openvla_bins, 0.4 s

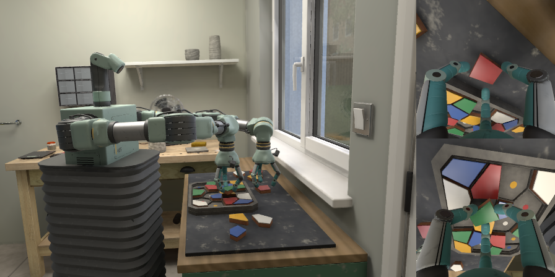R 77 191 1170, 3 99 16, -94 -2 35, 35, tips 0 -25 146, 22 13 146, -23 13 146. L 240 190 1302, 3 99 16, 93 3 -38, 65, tips 0 41 147, 35 -20 146, -35 -20 147. Base. Camera 456, -4 -99 -16

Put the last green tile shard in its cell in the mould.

129 129 129 131 231 145 36 128 128 128 128 128 128 128 128 128 128 128 128 128 128 128 118 128 128 128 128 128 128 128 128 128 128 128 128
